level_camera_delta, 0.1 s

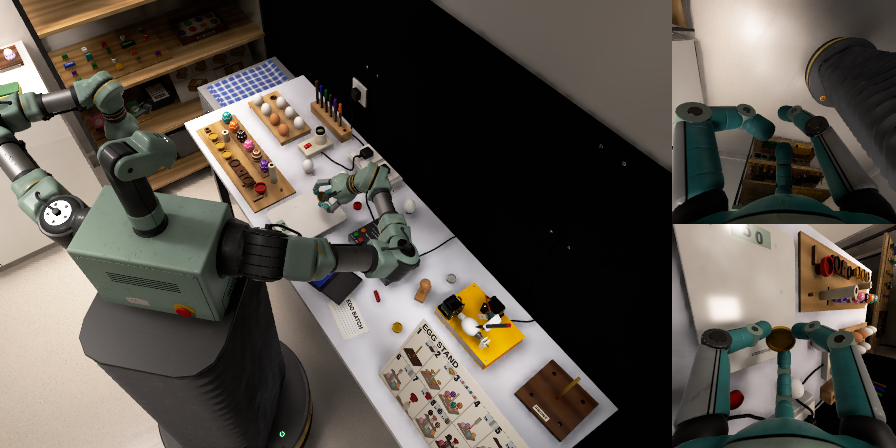R -49 1272 1024, -64 70 30, -1 -40 92, 31, tips 0 -25 146, 16 9 146, -22 13 146. L -589 1095 1035, 0 100 0, 98 0 -19, 10, tips 0 0 147, 16 -10 109, -16 -10 108. Base. Camera 1362, 0 81 58, 100 0 0

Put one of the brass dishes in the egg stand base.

R532467487511467489485t500505498i493496497m508495497 L500500500500500500501t500500500i500500500m500500500 B500500500
